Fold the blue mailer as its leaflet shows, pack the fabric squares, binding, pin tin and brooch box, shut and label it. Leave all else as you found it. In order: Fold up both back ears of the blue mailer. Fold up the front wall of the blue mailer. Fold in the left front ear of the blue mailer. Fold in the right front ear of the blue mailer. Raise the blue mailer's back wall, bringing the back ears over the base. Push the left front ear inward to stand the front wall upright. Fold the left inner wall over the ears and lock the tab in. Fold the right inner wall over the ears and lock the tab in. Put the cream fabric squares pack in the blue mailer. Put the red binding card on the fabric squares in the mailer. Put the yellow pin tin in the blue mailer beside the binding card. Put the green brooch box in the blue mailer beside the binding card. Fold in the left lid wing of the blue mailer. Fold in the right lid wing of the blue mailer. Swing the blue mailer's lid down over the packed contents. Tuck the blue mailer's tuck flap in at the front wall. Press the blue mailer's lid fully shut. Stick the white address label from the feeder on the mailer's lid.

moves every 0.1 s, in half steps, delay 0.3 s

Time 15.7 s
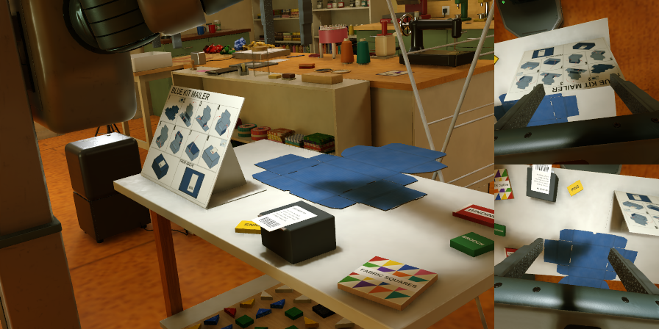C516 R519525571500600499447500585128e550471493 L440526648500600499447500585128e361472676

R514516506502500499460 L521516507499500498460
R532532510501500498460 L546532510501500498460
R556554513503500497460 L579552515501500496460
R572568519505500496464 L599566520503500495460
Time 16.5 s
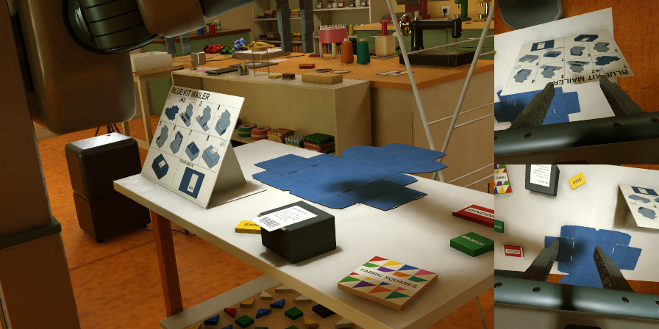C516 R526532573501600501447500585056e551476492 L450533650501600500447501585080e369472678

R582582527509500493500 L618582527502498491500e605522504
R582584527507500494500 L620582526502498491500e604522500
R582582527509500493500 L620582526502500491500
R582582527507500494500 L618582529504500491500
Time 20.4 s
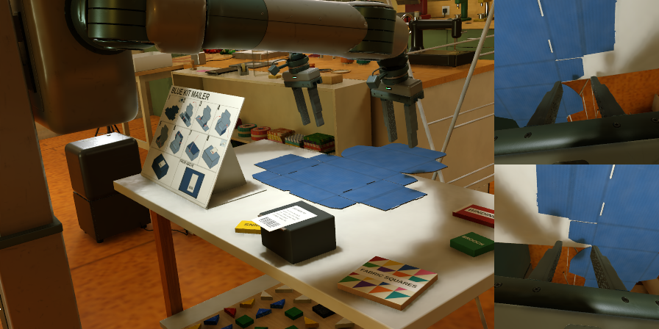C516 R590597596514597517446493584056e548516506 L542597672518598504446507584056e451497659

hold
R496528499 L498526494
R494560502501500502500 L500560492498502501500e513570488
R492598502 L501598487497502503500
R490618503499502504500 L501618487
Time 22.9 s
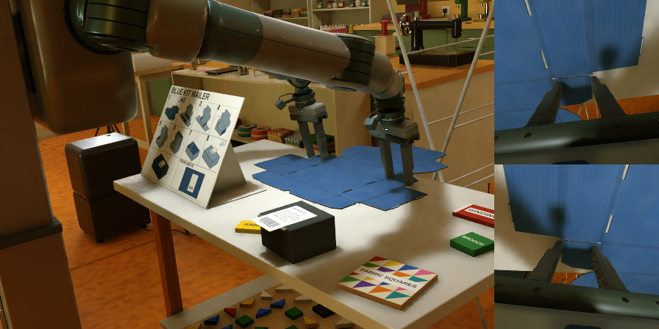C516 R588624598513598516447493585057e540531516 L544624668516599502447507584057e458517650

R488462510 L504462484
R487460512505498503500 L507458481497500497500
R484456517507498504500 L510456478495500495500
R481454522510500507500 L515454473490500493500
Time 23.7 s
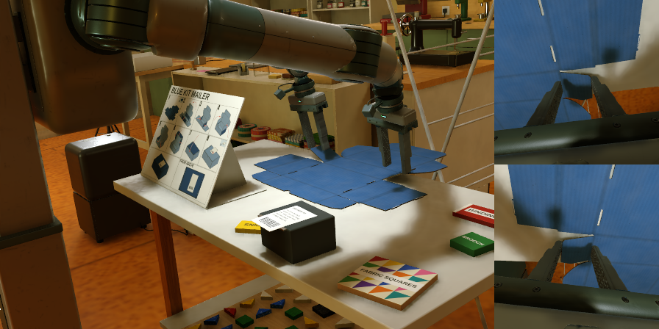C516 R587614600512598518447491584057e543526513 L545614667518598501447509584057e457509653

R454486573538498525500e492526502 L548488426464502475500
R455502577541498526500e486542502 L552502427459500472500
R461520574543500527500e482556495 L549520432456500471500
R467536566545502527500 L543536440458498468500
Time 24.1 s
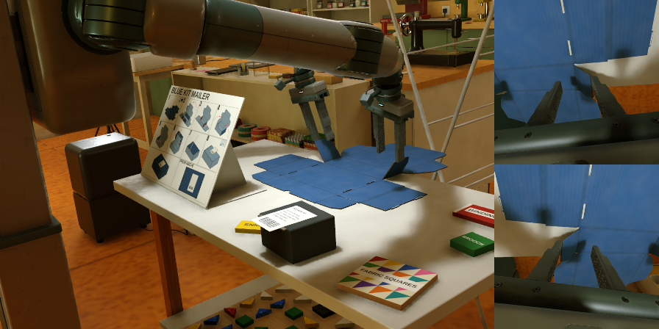C516 R583606606507596528448479583058e544525511 L548606661525596491448521583058e455508655

R475550551544504525500 L534550453460496468500
R475536544546504522500 L532536458462494467500
R476522525538504516500 L515522467471496471500
R477526515528502511500 L506526471479496477500
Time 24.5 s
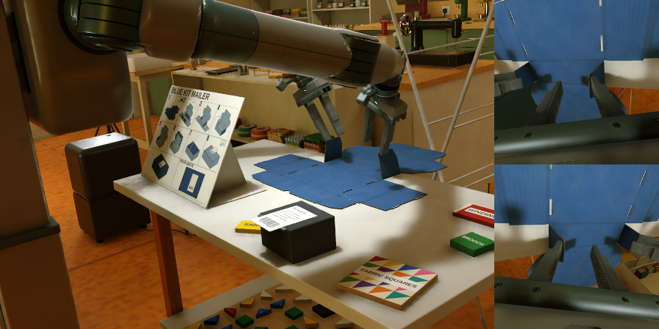C516 R577606617495588547452456576056e542531511 L555606650537589472452544576056e452516655

R484526511519502507500 L503526481485498485500
R492522508 L505522488
R497514505
L501504496
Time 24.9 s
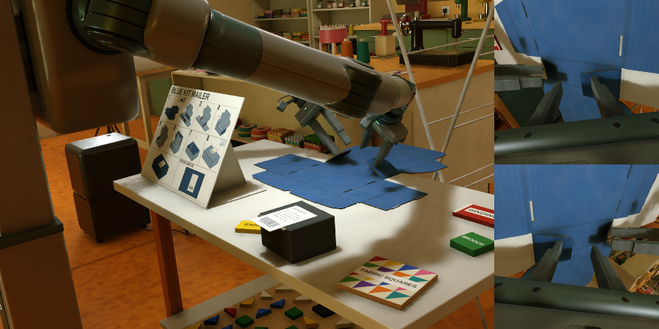C516 R574612623487575565459436565056e539542508 L560612645551575459459564565056e447529655

hold
hold
hold
R496482495 L496482499e506486500
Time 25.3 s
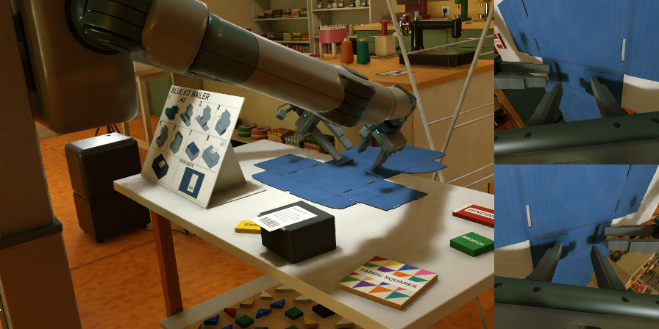C516 R573615624486572568461433563056e537545509 L561615644553572456460567563056e447534653

R498462492 L494462502
R498438486 L488438503
R495422481 L480422502
R484416473501494498500e533464455 L464416498504506501500
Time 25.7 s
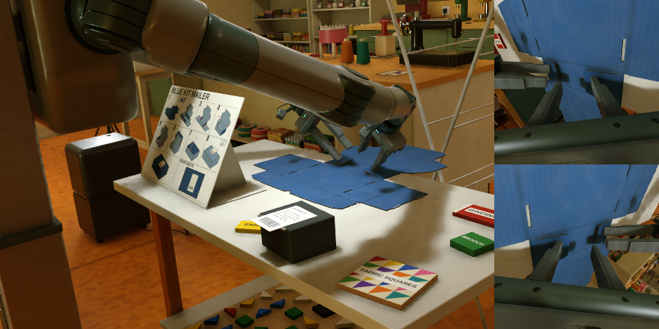C516 R573614624486572568461433563056e537545508 L560614644553572456460567562056e447534654

R477422469502488493500 L450420493508512500500
R467444472503472482500 L431438492517528501500
R462468477507458473500 L419462492525544501500
R459494487509442464500 L409484493534558503500e481456522
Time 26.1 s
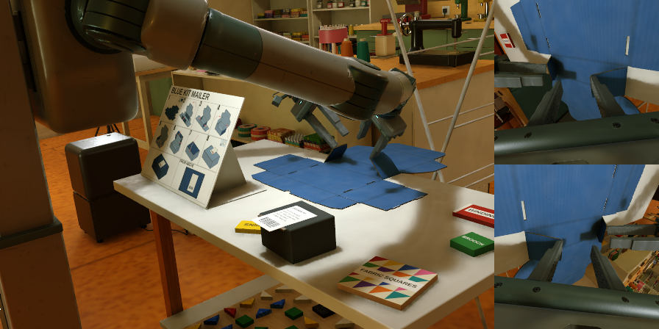C516 R572603622486572568459433562056e541541502 L557603644553573456461567564056e443525660

R458512491511432459500 L406502491542568503500
R460522497512426455500 L410510478545574504500
R460528499514424453500 L416516461547578503500
R466530503514424453500 L427518442547578503500
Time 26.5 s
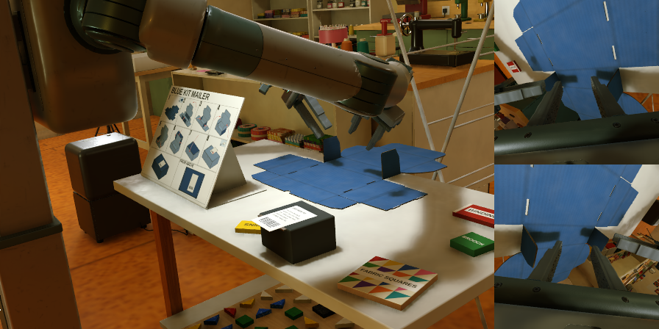C516 R567598618481572567437439548056e544538496 L545597643543579456478556580056e436517667

R469532507514424453500e480504555 L436520429549578503500e537458485
R474534510513424451500e478500562 L442522419549578503500e548454480
R476538511513424451500e477496567 L445522416549578503500e556454472
R479540512513426451500 L444522414547578503500
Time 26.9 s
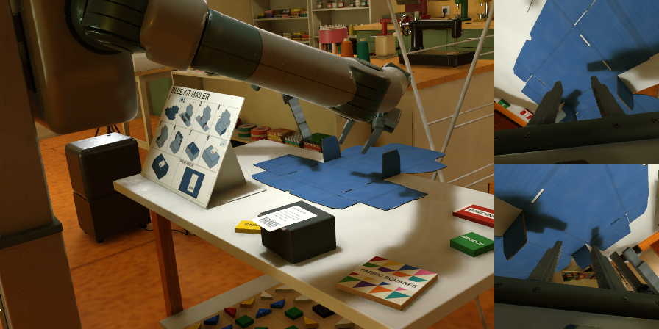C516 R561603619473574562411457513056e542541500 L532600637525590464514533593056e435510668

R477542513512428453500 L445524416547576503500
R477544515509438460500 L447530417545574504500
R479546512508450469500 L453540422542568503500
R484548509504468478500 L457558429534556503500e572504444
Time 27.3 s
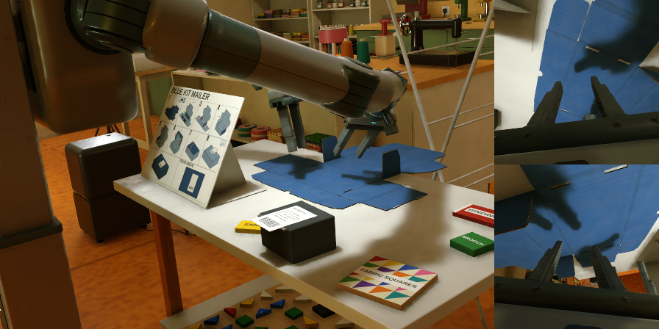C516 R557609621469577555406482472056e539541508 L523604625512597481553510585056e442502665

R488548503 L466572439525542501500
R494544502 L475574455517526501500
R496542499501498498500 L483568469
R496538499 L491552482
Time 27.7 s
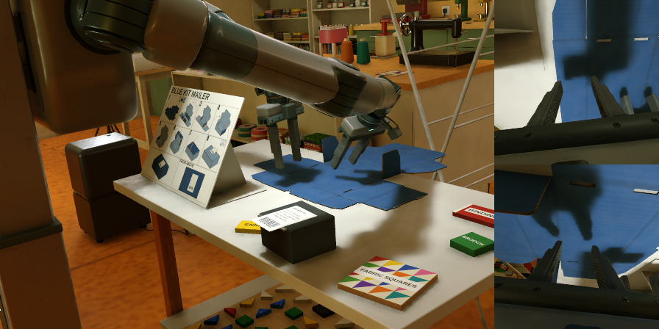C516 R555617623468581550415499447056e535542517 L516611613508600500579494561056e452499658

R496532499 L495540491
R497532497 L497528497
R497534497 L500520500
hold
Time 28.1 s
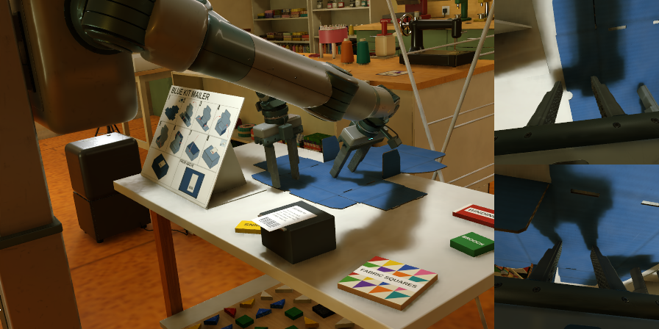C516 R554622624468580550416500446056e532545520 L514621608507600505584491554056e458505652

L502506501
hold
hold
L505506505
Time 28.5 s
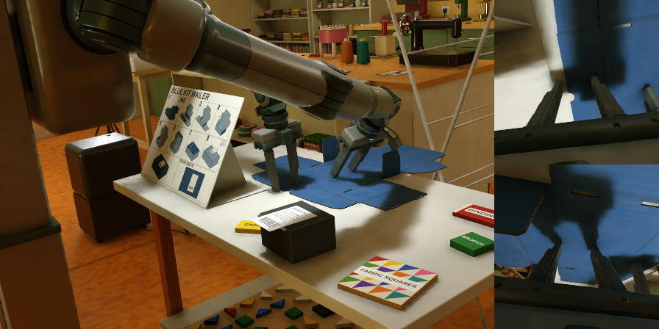C516 R554622624467580551416500446056e530544523 L513624608507600505584491554056e458507652

R497534497 L508504508
L513504511
L518502514
L519502515
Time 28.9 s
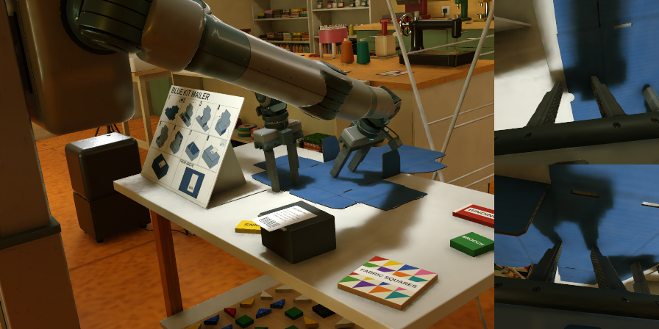C516 R554622624467580551416500446056e530544523 L513624608507600504584492554057e458508652

L519502515
L514500513
L512496511
L512490511
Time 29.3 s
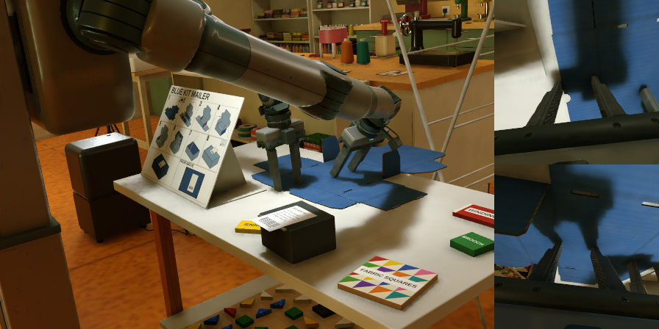C516 R554622624467580551416500446056e530544523 L515624609506600504584492554057e458508651

L511482509
L511476509e501480502
L510472507e501478502
L513470509e501474502
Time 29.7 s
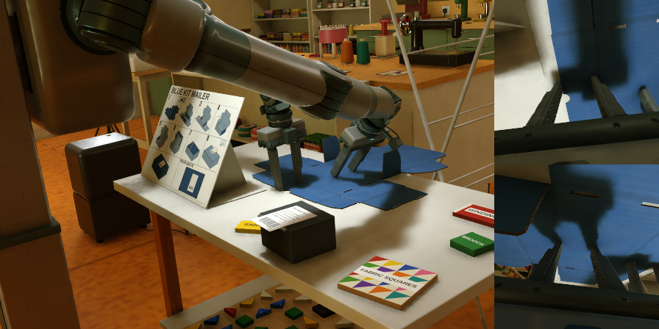C516 R555622624468580551416500446056e530544523 L516624609506600504584493554058e459508651

L515466510
L520462513501500496500
L523458516503500495500
L531454520504500493500
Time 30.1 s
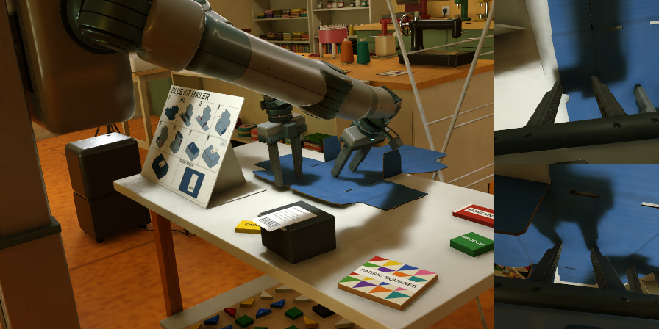C516 R555622624468580551416500446056e530544523 L516620610506600504584492554058e458505652

L536454525507498488500
L536460523508500485500
L539462526510500483500
L546468531510500485500
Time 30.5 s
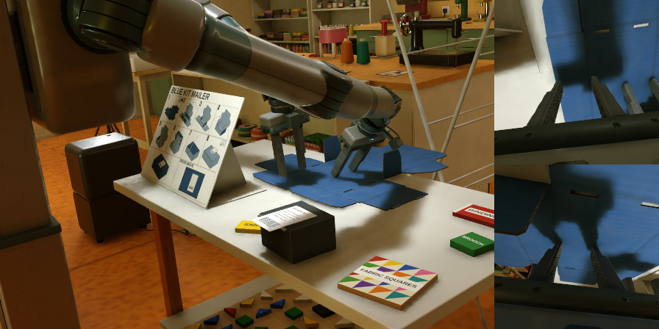C516 R555622624468580551416500446056e530544523 L520614612508599506584490554056e458501652

L551476533507500490500e508482492
L553486535
L554494537503500495500
L554504537
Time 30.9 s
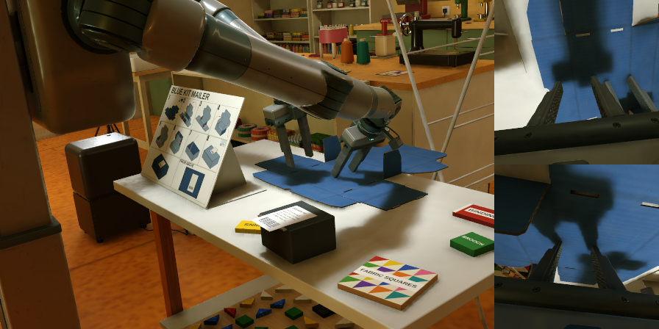C516 R555622624468580551416500446056e530544523 L526608616517598511583480553056e458497653

L552514535
L549526534501500498500
L544532531
L536534525501500498500
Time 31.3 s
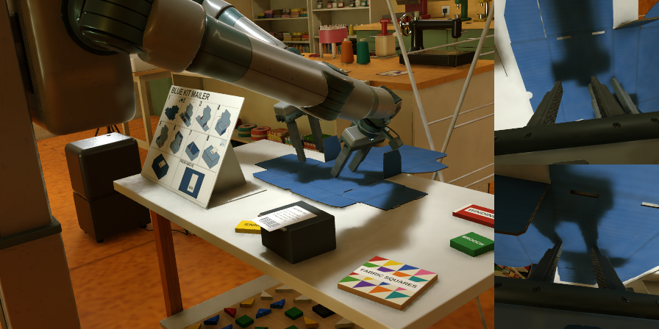C516 R555622624468580551416500446056e530545523 L534607621519597512582478553056e459497651

L528528519
L518520512501500498500
hold
hold
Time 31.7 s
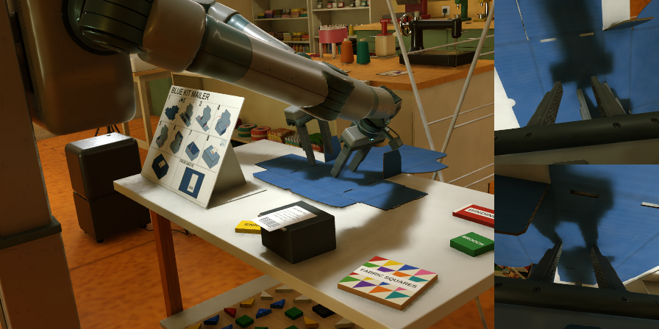C516 R555622624468580551416500446056e530545522 L541612626520597512582477552056e462502649

hold
hold
hold
hold
L501504504
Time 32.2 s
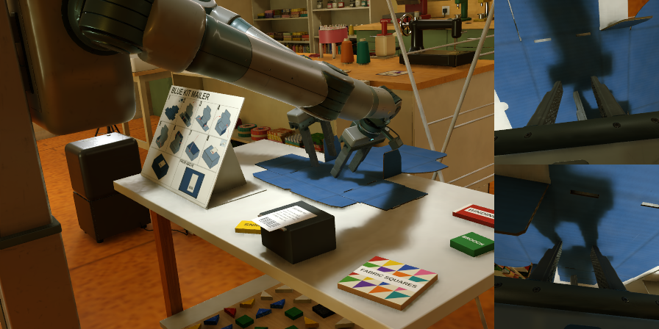C516 R555622624468580551416500446056e530545523 L543613627521597513582476552056e463504648

hold
L501504504
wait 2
L478500488499500502500
L454500471495500505500e494484508
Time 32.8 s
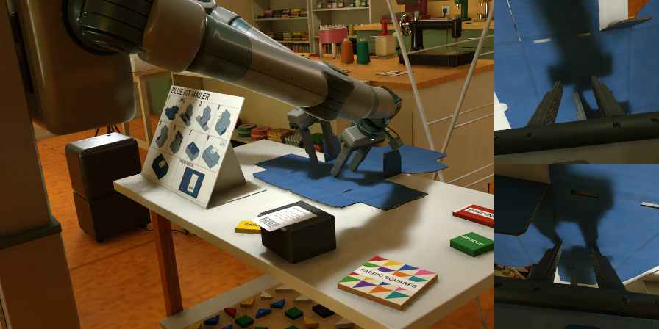C516 R555622624468580551416500446056e530545523 L543614627521597513582476552056e463505648

L424500453494500510500e484480517
L406500441493500512500e481480520
L394504434491500513500e477488523
L394510432491502513500e479494521
L404524440491502513500e487508512
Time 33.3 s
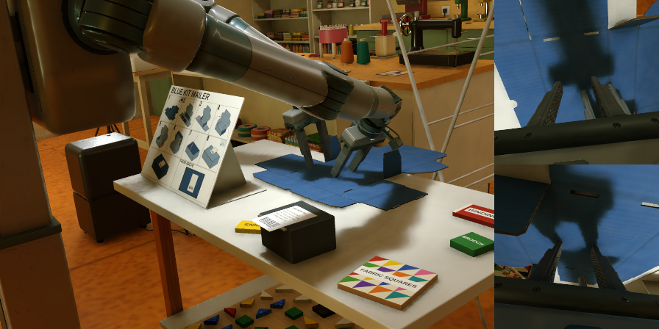C516 R555622624468580551416500446056e530544523 L538614624519598512582478553056e461503649

L422538451491502513500
L447546467
L470546482496500507500
L485540492
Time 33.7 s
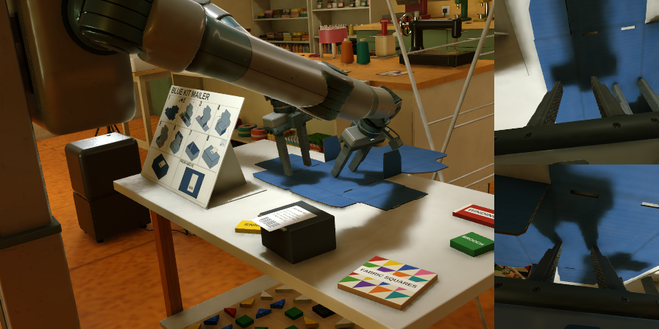C516 R555622624468580551416500446056e530545523 L521615613512599508584485553056e458501653

L495534497
L498524501
L500516500
L500512500
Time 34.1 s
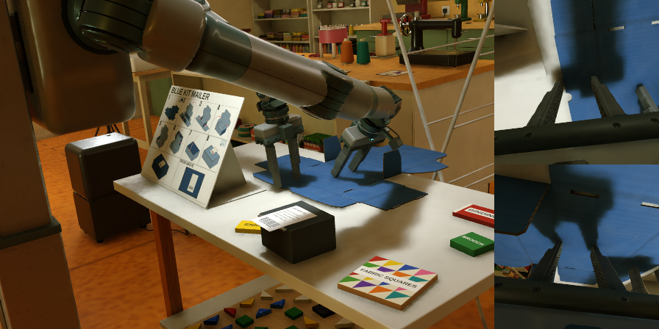C516 R555622624468580551416500446056e530544523 L514622609508600505584490553056e458506652

hold
hold
L502510501
L505510503
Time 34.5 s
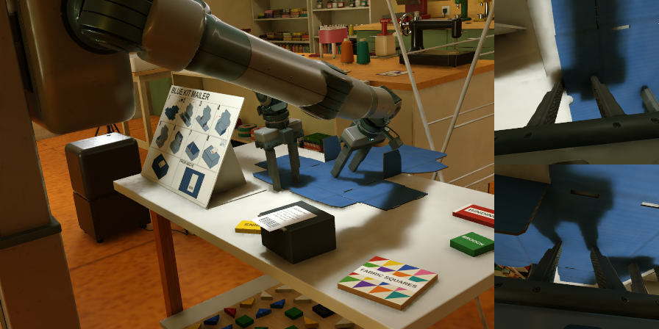C516 R555622624468580551416500446056e530544523 L514624609507600505584491553056e458507652

L510508506
L512506507
L517504510
L520502511
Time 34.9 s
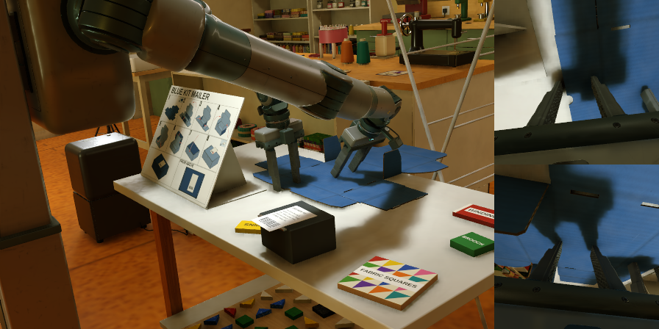C516 R555622624468580551416500446056e530544523 L514624609507600504584492553056e458508652

L518502512
L515502508
hold
hold
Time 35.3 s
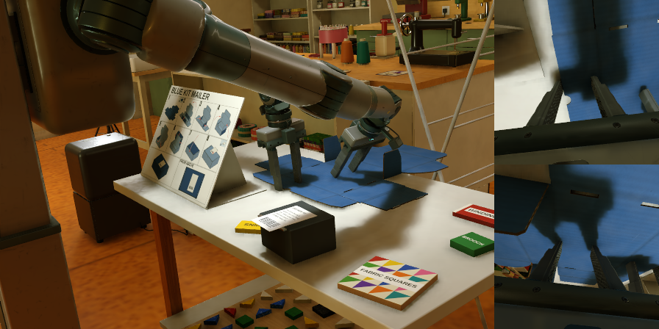C516 R555622624468580551416500446056e530544523 L516624610506600504585493553057e458508652

hold
L513496509
L513492509
L515486508
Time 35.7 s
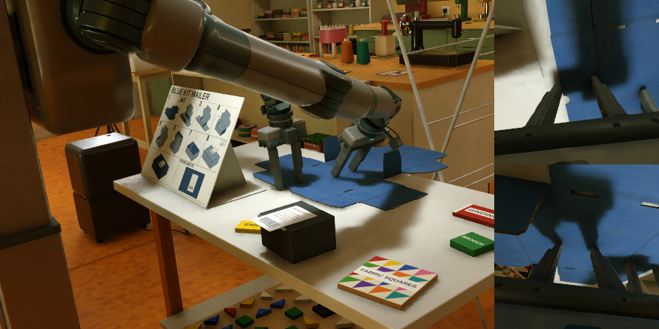C516 R555622624468580551416500446056e530544523 L516624610506600504585493553058e458508651

L515480510
L517476510e504482499
L517474510e501476502
L520470511
L522466512
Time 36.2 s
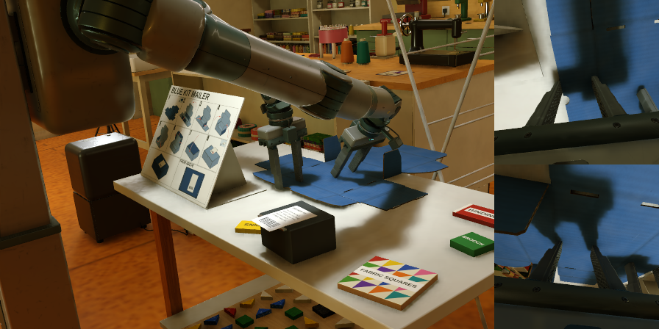C516 R555622624468580551416500446056e530544523 L516623610506600504585493553058e458507652

L527462515
L530460518504500493500
L538458523505500488500
L543458527508500485500
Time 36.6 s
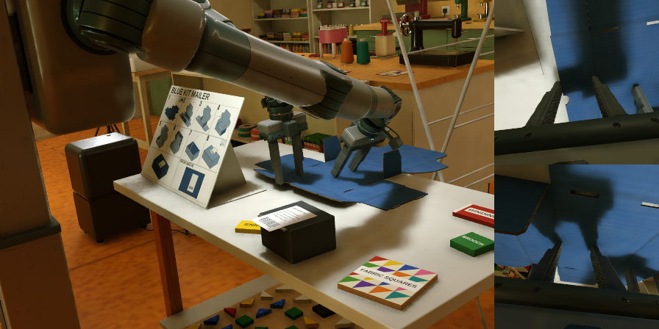C516 R555622624468580551416500446056e530544523 L517619611506600504585493553058e458504652

L550462531511500480500
L553468535513500480500
L553472535512500482500e503480497
L554476537e510484491
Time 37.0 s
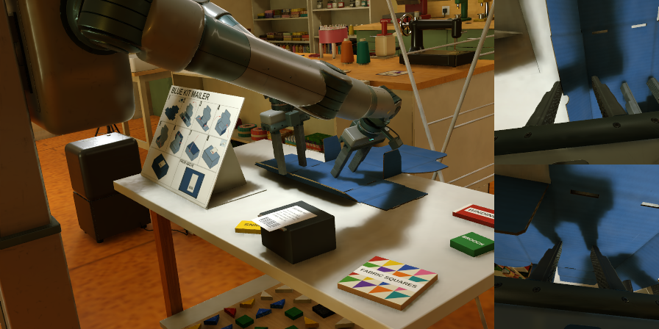C516 R555622624468580551416500446056e530544523 L520612613508600505584490553058e458500653

L556486538504500491500
L558494538502500493500
L556504538503500495500
L556514536503500495500
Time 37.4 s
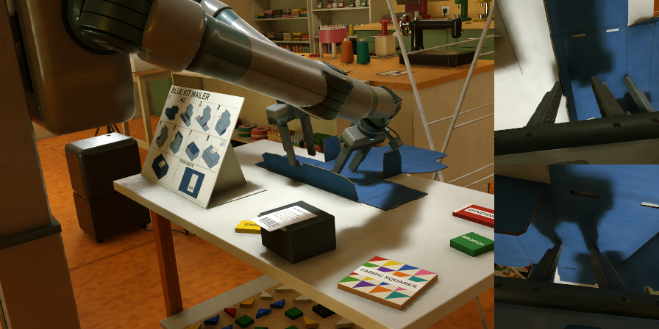C516 R555622624468580551416500446056e530544523 L528608617517598511583480552057e458497652

L552524535
L549530532503500495500
L541530526
L531526520
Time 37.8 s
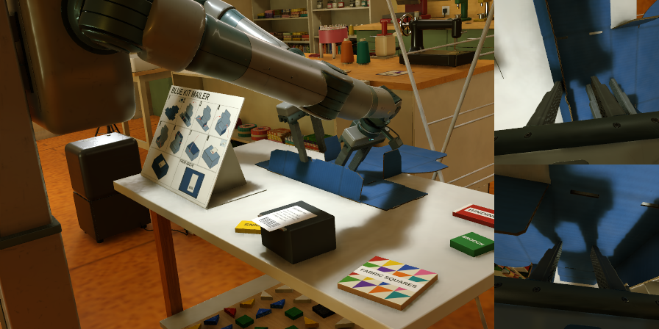C516 R555622624468580551416500446056e530544523 L536608623519598512583478552057e460499650

L520518513
hold
hold
hold
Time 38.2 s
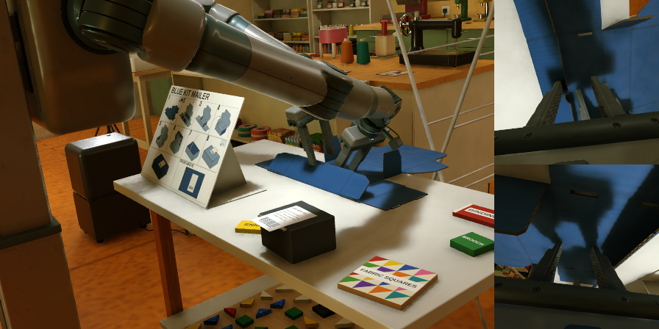C516 R555622624468580551416500446056e530544523 L542612626519597512582477552058e462503648

hold
L510506507
hold
hold
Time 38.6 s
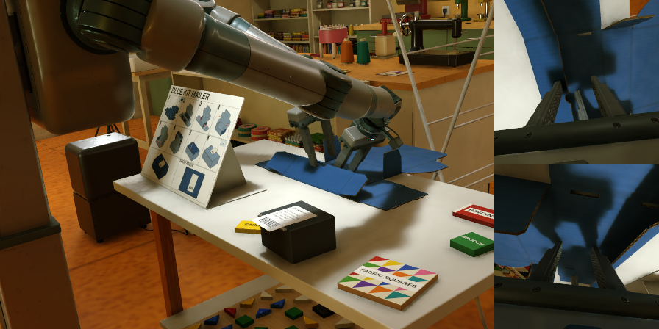C516 R555622624468580551416500446056e530544523 L542613627519598512583478552058e463504647

hold
hold
hold
hold
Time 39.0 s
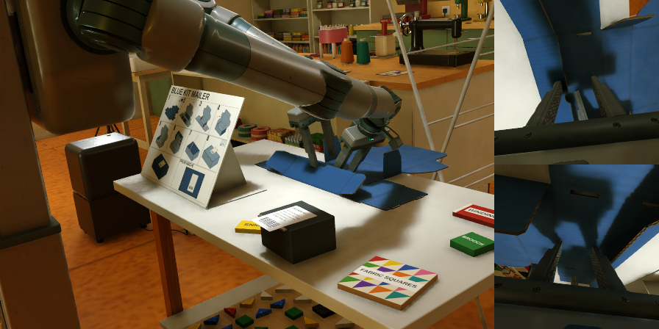C516 R555622624468580551416500446056e530544523 L543613627519598512583478552058e463505647

hold
hold
L492478502495500495500e483484519
L475454501486502496500e463466539
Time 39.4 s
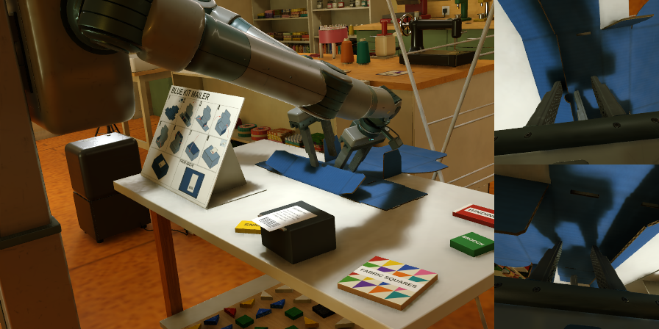C516 R555622624468580551416500446056e530544523 L543613627519597512583477552057e463505647

L446434501476502496500
L420432504470504496500
L401448518468504497500
L393466532466504497500
